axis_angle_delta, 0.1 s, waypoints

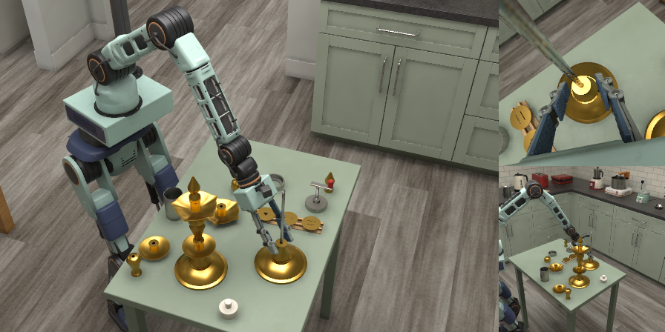R 693 -1 891, 57 0 -82, -1 -100 -1, 50. Base. Camera 1396 -890 2132, -51 56 -65, 74 67 -1

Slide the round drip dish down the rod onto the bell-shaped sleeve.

position: -4.5 -0.3 3.8; rotation: 0.47 -0.88 0.12 0.1
